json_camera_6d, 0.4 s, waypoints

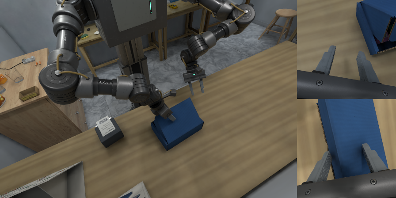R 104 76 725, 51 44 74, 47 58 -67, 62. L 278 -40 812, 29 92 26, -94 23 24, 44. Base. Camera 762, -11 -64 -76
{"right": {"position": [0.104, 0.076, 0.725], "rotation": [0.725, -0.683, -0.089, 0.467, 0.581, -0.667], "gripper": 0.062}, "left": {"position": [0.278, -0.040, 0.812], "rotation": [-0.166, 0.317, -0.934, -0.943, 0.227, 0.245], "gripper": 0.044}, "base": [0.000, 0.000, 0.000]}

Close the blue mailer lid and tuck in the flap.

{"right": {"position": [0.098, 0.085, 0.760], "rotation": [0.672, -0.741, 0.007, 0.407, 0.361, -0.839], "gripper": 0.061}, "left": {"position": [0.331, -0.052, 0.826], "rotation": [-0.035, 0.664, -0.747, -0.993, 0.062, 0.101], "gripper": 0.051}, "base": [0.000, 0.000, 0.000]}
